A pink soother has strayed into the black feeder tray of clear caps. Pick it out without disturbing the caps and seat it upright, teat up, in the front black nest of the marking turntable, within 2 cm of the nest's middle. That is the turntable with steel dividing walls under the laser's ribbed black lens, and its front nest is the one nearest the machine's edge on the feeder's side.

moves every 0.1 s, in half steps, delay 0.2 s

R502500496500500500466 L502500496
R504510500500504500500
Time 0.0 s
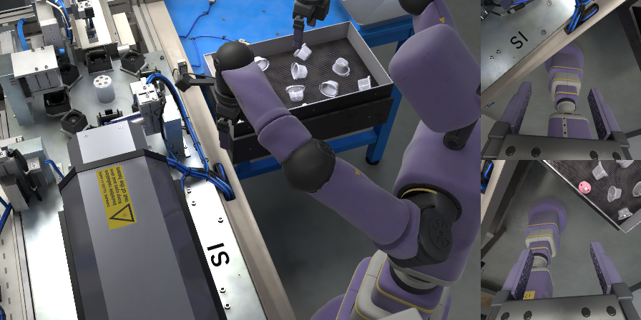C554 R539711488500600500542500591068e593679483 L503719426500600500542500591068e535682380

R506524506500510500500
R509548518500516500500
R511572529500526500500
R513586532500532500500e509542534
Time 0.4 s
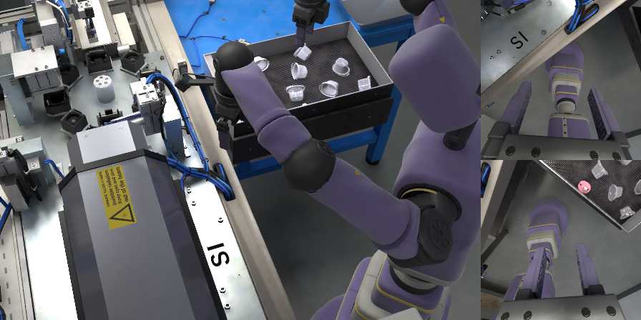C554 R539715489500600500546500589034e594680485 L503719426500600500542500591068e535682380

R513590532500532500500e506552536
R514590534501534502500e504554533
R514590534501534502500
R513590532500532500500e501550521
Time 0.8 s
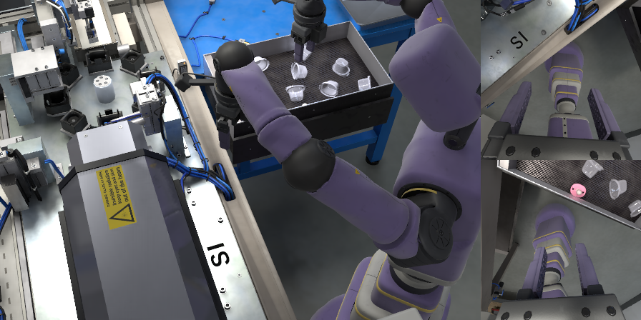C554 R541735497500600500566500575034e597689492 L503719426500600500542500591068e535682380

R511592533500534500500e496550517
R511592533500534500500e493546511
R513590532503532501500e493554511
R511584529503530501500e490548506
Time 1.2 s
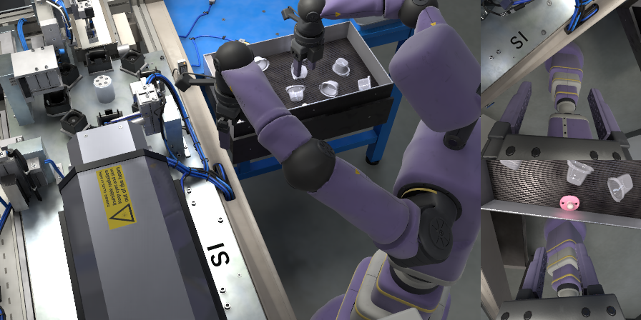C554 R543756505500600499583500555034e599699498 L503719426500600500542500591068e535682380

R509574523500526500500
R507556515500518500500
R504536507 L504500495
R503518501
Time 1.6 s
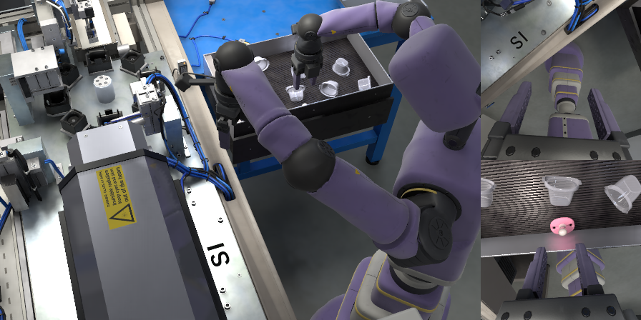C554 R545774512501600499593499536034e598709500 L503719426500600500542500591068e535682380

hold
hold
hold
hold
hold
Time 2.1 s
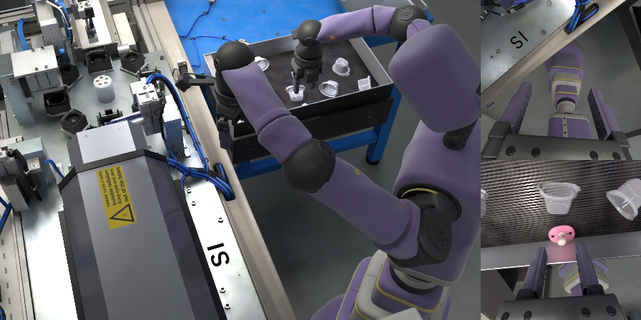C554 R546778513500600500594500535034e598712500 L503719426500600500542500591068e535682380

R503496493
hold
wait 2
R505506492504500502500
R506518487509500504500
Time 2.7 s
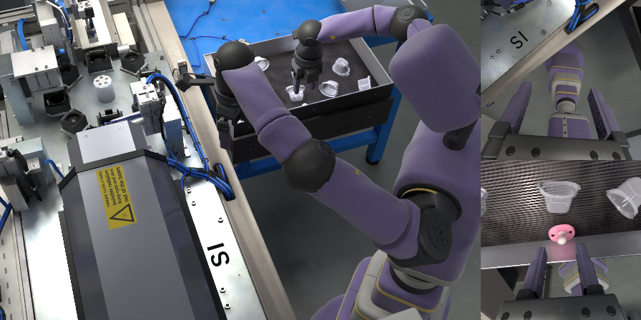C554 R546778513500600500594500535034e598711500 L503719426500600500542500591068e535682380

R508532483512500504500
R507544481513500506500e503520501
R507542484510500505500e496526500
R505534490
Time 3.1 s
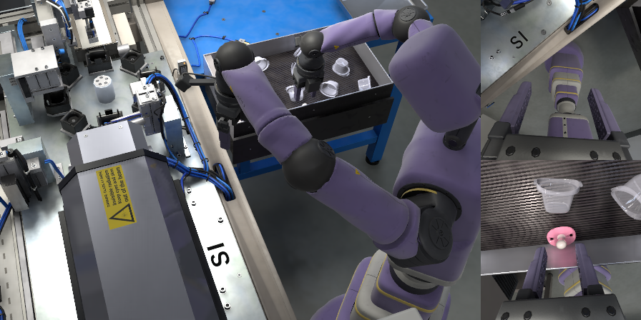C554 R547784510498600507594500535034e599712500 L503719426500600500542500591068e535682380

R503524493
R502514496
hold
R502500496
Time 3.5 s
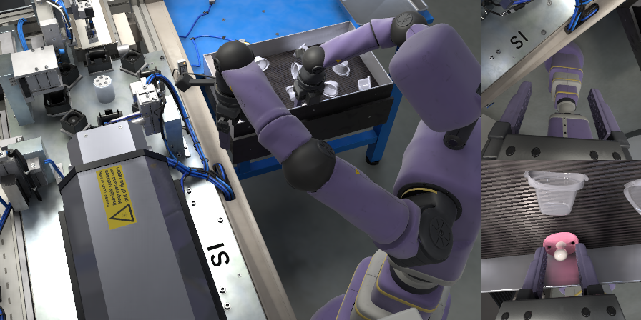C554 R547791509496599510594500535034e599716500 L503719426500600500542500591068e535682380

R502498496500500500475
hold
hold
hold
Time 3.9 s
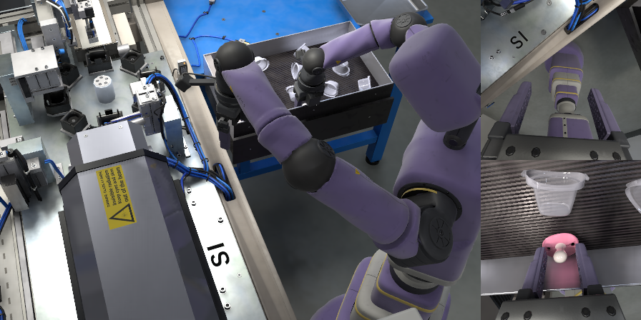C554 R547791509496599510594500535027e599717500 L503719426500600500542500591068e535682380

hold
R502490499
R501478502500500500496
R499464503
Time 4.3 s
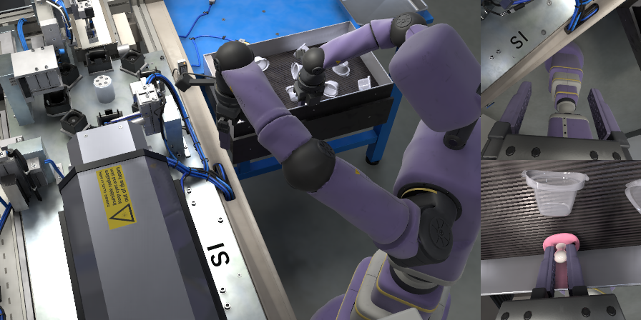C554 R547791509496599510594500535012e599717500 L503719426500600500542500591068e535682380

R499450503
R500438500
R502434499
R501446497
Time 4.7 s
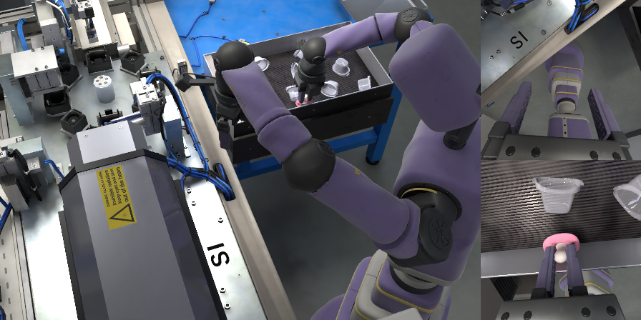C554 R547782510496599510594501535012e601714501 L503719426500600500542500591068e535682380

R502464496
R502484496
R501494497
hold
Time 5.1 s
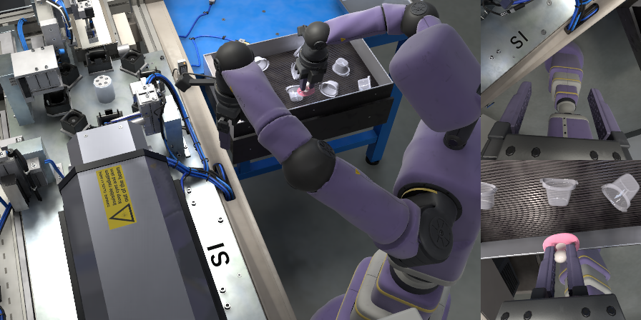C554 R547772510496599510594501535012e603710501 L503719426500600500542500591068e535682380

hold
E502500
E519500
E548500
E577500
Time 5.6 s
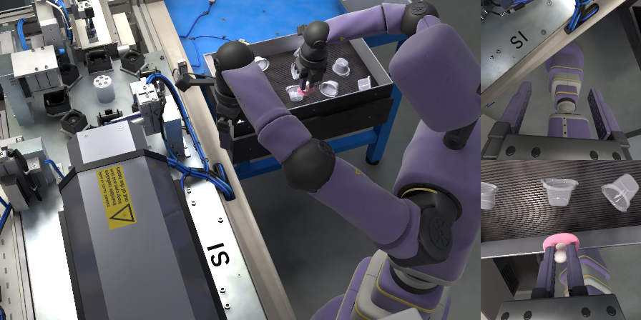C554 R547772510496599510594500535012e603710501 L503719426500600500542500591068e535682380

E592500
R503498497 E584500
E557500
hold
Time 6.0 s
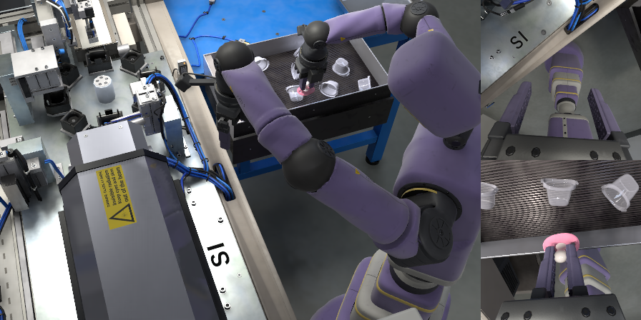C554 R547772510496599510594500535012e603710501 L503719426500600500542500591068e535682380

hold
hold
hold
hold
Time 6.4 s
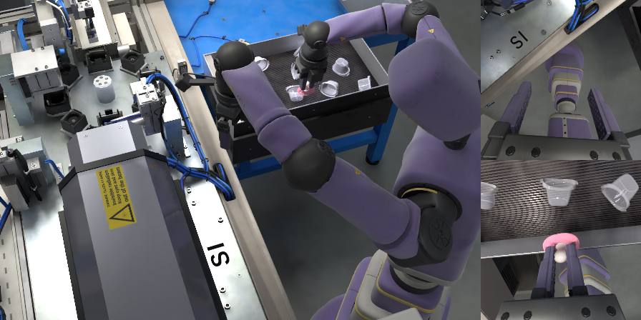C554 R547772510496599510594500535012e603710501 L503719426500600500542500591068e535682380

hold
R497496484500494500500 L503506488500496504495
R489496469500486500500 L504516478502492506500
R482494449500478500500 L507528461503486510495
R475494434500470500500 L510538449503480514495
R472492424500466500500e461486485 L511546441505476518500
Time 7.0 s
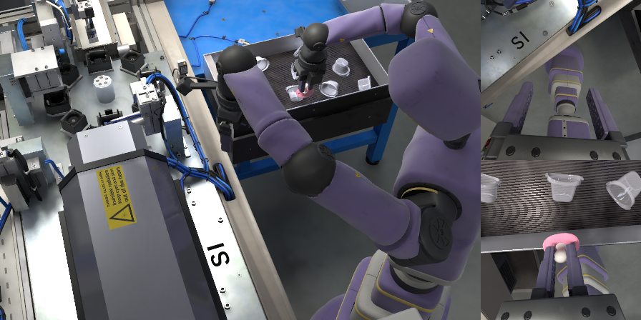C554 R545772507496599509592500540012e602709501 L503721424498600500539501592063e534682376

R470492422500464500500 L513552437506474520495
R470492422500462500500 L515552435505474518500e502518430
R472494424498462500500 L513552435503474518495e496532432
R470494422498464502500 L513554435503472518500e497540436
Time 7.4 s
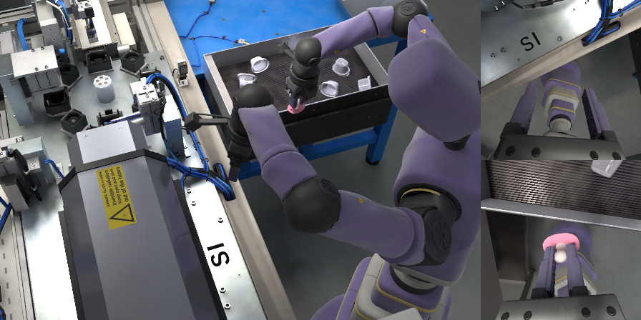C554 R539771492494599509579500561012e595707498 L505731412484599502522501598053e535681359

R470494422500464502500 L513552435503472518495e499548438
R472494424500464500500 L511550435503474518500e501552444
R472494424498464500500 L511548439503474518495e504554450
R470492424498464500500 L512540449503478516500e505554459
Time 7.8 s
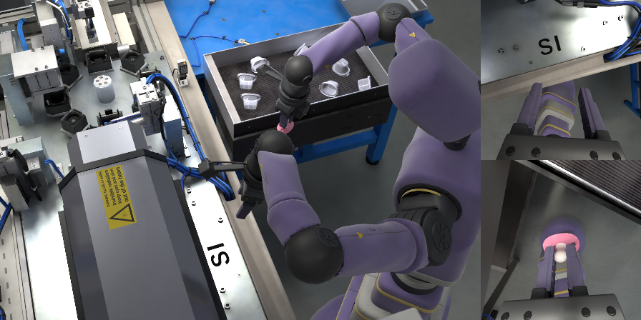C554 R532770475491599507558500581012e585706493 L508743398470595501501499600043e536690343

R470492426500464500500 L509532461503484512496e506544469
R472494426500464502500 L508522473501488508500
R472494426498462502500 L507512483500492506500
R472492426498462502500 L505504494
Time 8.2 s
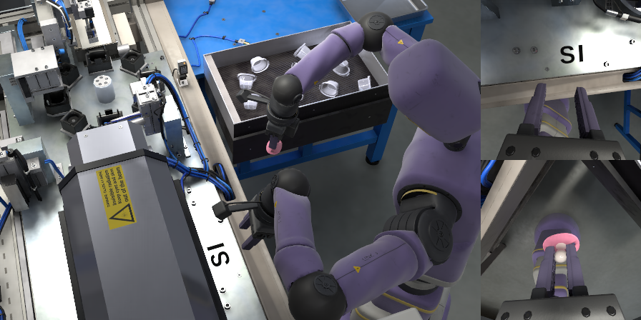C554 R524768458491599504534500594012e575705485 L509752387458591498485495599034e538701333

R472494426500464500500
R472494428500464500500
R472492428498464502500
R474494432498468502500
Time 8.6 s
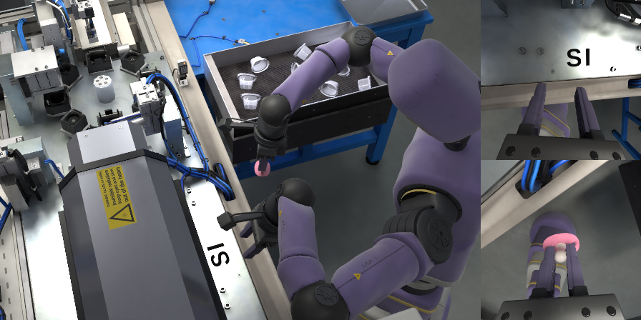C554 R517767441490600501506500600012e566707474 L510754384456590497482494598034e538703331

R477496438500472502500
R479506445500478502500
R482518451500486502500
R489532469
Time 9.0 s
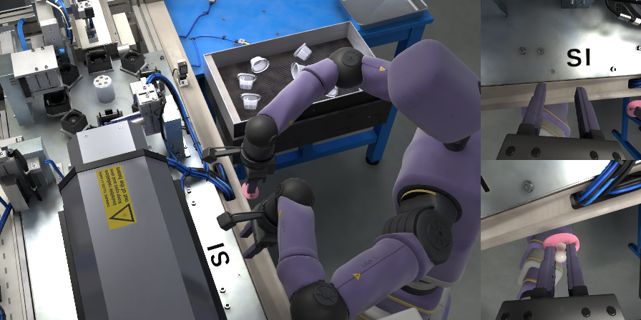C554 R511766425490599498480500598012e560709461 L510754384456590497482494598034e538703331

R497542486
R500540496498500500500
R502532502
R504522504
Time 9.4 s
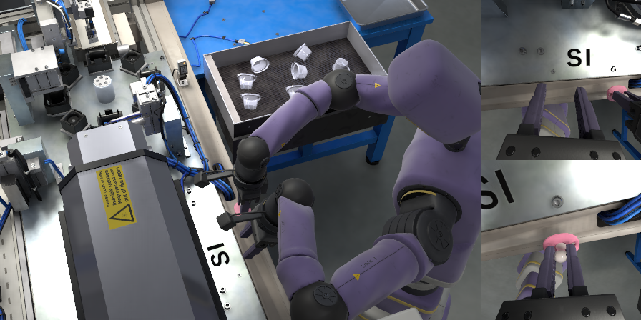C554 R508773417490599497474500597012e557715452 L510754384456590497482494598034e538703331

R504514502
hold
hold
hold
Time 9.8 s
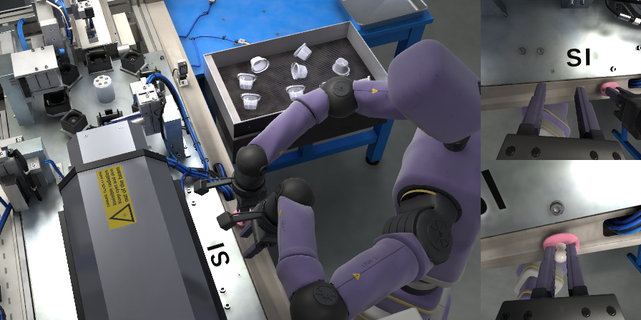C554 R507779417490599497474501597012e557718451 L510754384456590497482494598034e538703331

hold
R506500502
R506500505 L504498500
R508500505
L504498502
R504500504 L504498502
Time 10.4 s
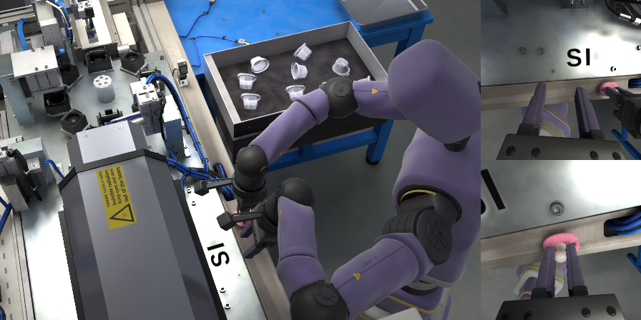C554 R507779418490599497474501597012e557718451 L510754384456590497482494598034e538703331

hold
hold
R504500502500500500518
hold
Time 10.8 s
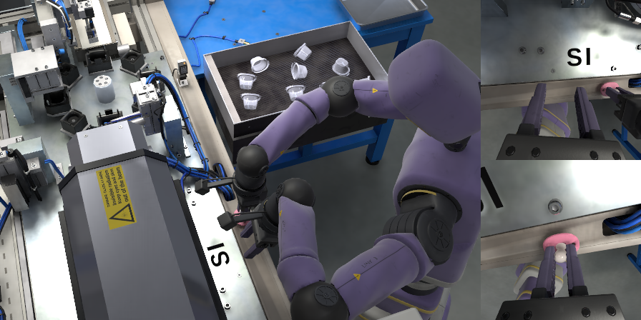C554 R508779418490599497474501597012e557718452 L510754384456590497482494598034e538703331

hold
hold
hold
hold
R506488502
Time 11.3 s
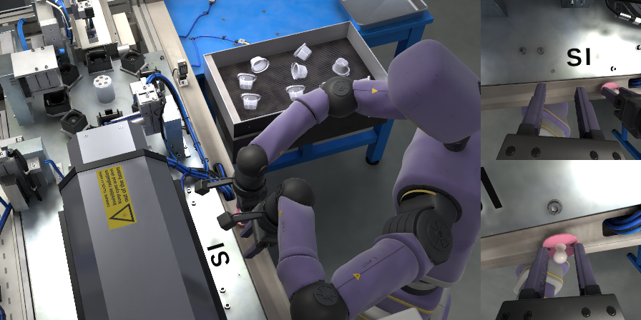C554 R508780418490599497474501597030e557719451 L510754384456590497482494598034e538703331

R504472502
R506452505
R513428513
R525426532 L503500510
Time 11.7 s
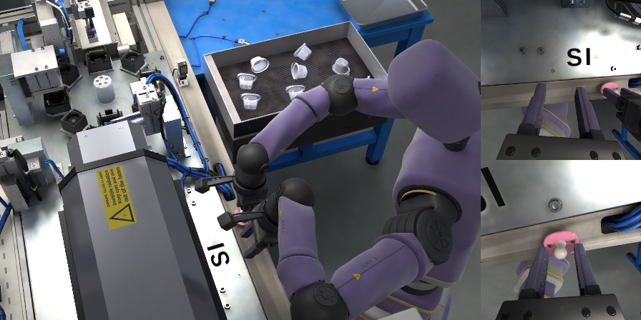C554 R508777418490599497474501597030e557717452 L510754384456590497482494598034e538703331

R541446557 L502504528500500504500
R552466576500500500500e532466578 L500510552498498506500
R557478584 L496516579499500508500
R557484586 L496522595499500512500
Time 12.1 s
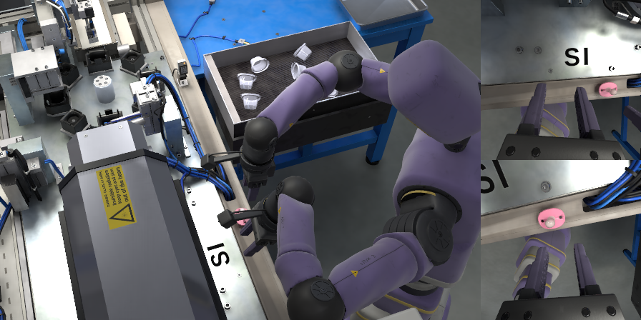C554 R512763425490599497474501597030e561708462 L510755387455589497482494598034e536702334

R557488584 L496528599499500512500
R557488582 L497536589501500510500e472514605
R555488578 L500544572501502510500e483522590
R547490564 L500542550501502508500e491522567
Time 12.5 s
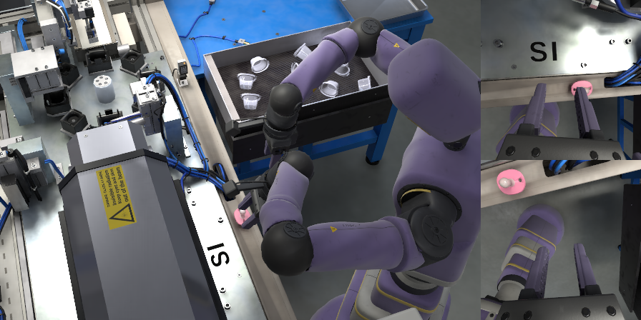C554 R524759443489599496474501597030e572703481 L508760406449586495481495598034e527699356

R534492543 L500532526e495524539
R518496523 L501518510502500502500
R507500507
R504500502 L502502498
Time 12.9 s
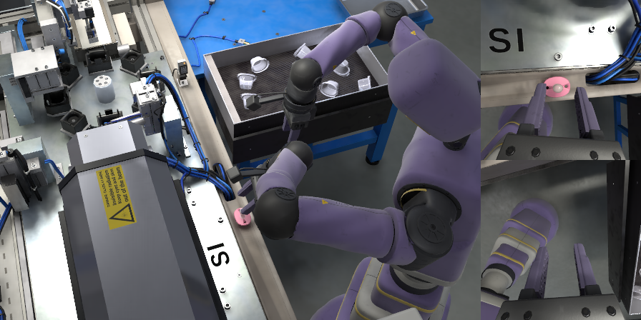C554 R534757457489599496474501597030e584702491 L508769418445583495482494598034e524704371

hold
L502498498
hold
R502500498
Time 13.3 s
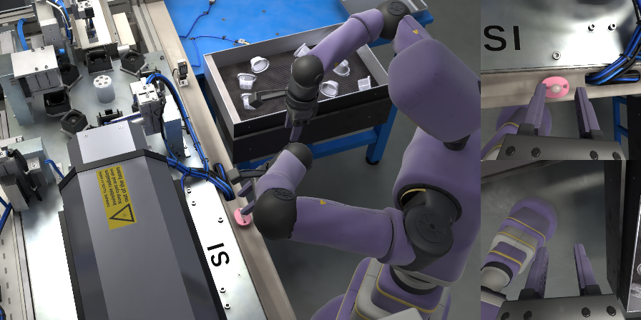C554 R534757459490599496474501597030e585702492 L507770418444583496482493598034e524705372

R500500496 L502498496
L500498496
hold
R502498498 L502498498
hold
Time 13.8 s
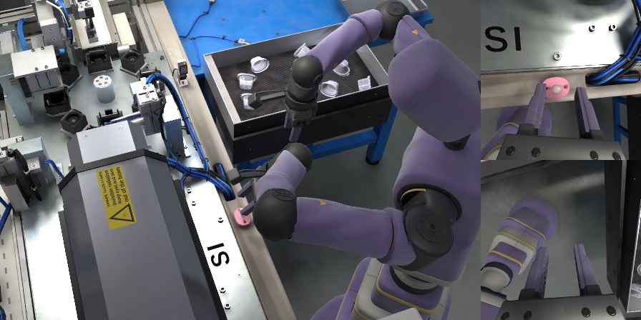C554 R534757458490599497474501597030e585702492 L507770418444583496482493598034e524705371

L502500498
L502510498
L504522498
L504530498500502500500
L502534498
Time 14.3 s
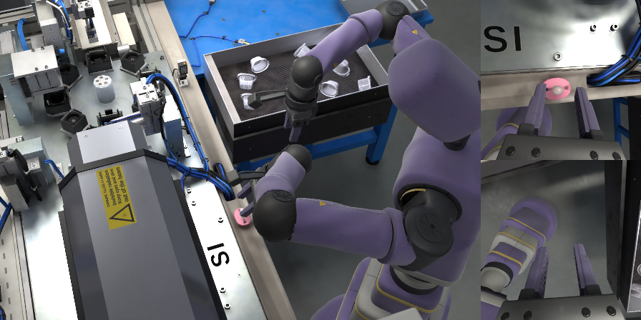C554 R534757458490599497474501597030e585702492 L507772418444583496482493598034e524705371

L502528498
L502516498
L502506498
hold
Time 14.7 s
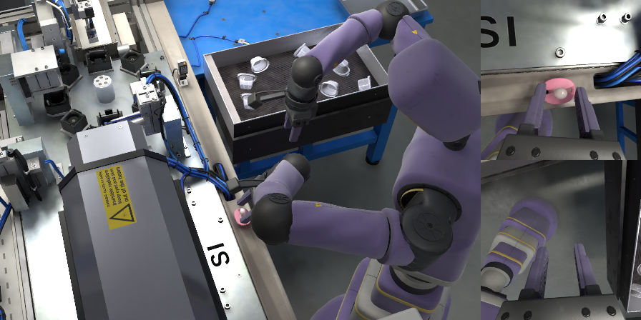C554 R534757458490599497474501597030e585702492 L507778418444583496483493598034e523710373

hold
L502498498500500500475
hold
hold
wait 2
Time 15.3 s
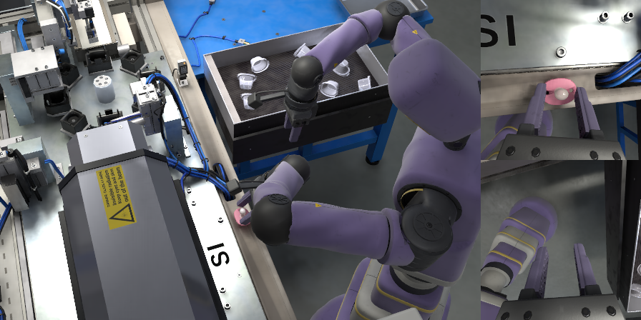C554 R534757458490599497474501597030e585702492 L507779418444583496483493598030e523711373

hold
hold
L502492500500500500497
L502480500500500500497
L502464498500500502497e504474498
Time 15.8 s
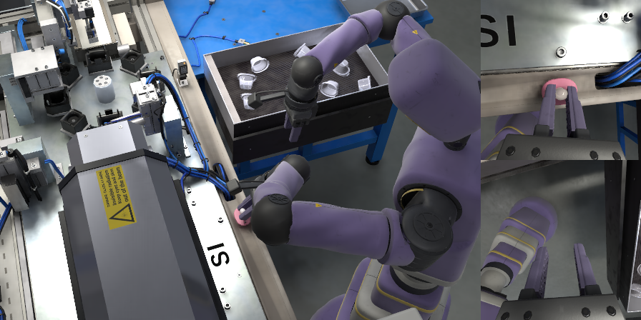C554 R534757458490599497474501597030e585702492 L507779418444583496483493598012e523710373

L504450498500500500505
L504438498
L502434498
L500448500
